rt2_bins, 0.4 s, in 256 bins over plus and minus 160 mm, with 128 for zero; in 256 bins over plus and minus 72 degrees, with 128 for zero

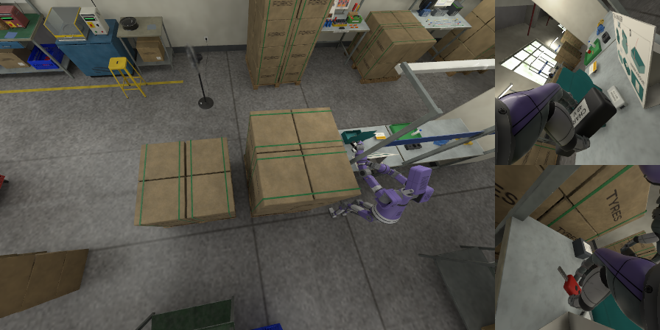R 544 48 166, 35 -22 -91, 69 72 9, 26, tips 14 25 124, 21 67 126, 4 66 125, -12 61 122. L 735 94 286, 39 -6 -92, -35 91 -21, 53, tips 15 -12 124, 21 -80 126, 4 -81 125, -12 -83 121. Base. Camera 36 1743 2059, 35 -13 -93, -18 -98 6

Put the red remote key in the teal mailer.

0 137 138 84 124 127 113 226 128 128 128 128 128 128 128 128 128 128 128 128 128 128 128 128 128 128 154 128 128 128 128 128 128 128 128 128 128 128 128 128 128 128
